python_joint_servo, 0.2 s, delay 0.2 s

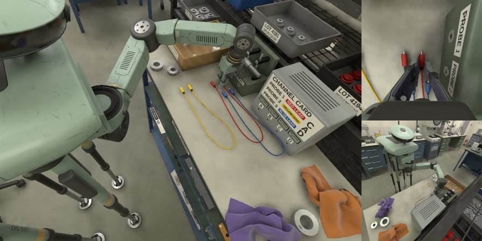R joints -48 104 81 93 80 103 50, 753 27 20, 1 12 -99, 99 -11 0, 13. Torso joints 553. Base. Camera 223 -391 651, 33 44 -84, 85 -52 6
arm.servo_j([-0.838, 1.821, 1.414, 1.625, 1.401, 1.790, 0.872])
arm.gripper.move(0.013)
torso.move(0.553)
base.move(0.000, 0.000, 0.000)

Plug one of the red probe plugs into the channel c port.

arm.servo_j([-0.822, 1.861, 1.372, 1.633, 1.369, 1.820, 0.906])
arm.gripper.move(0.000)
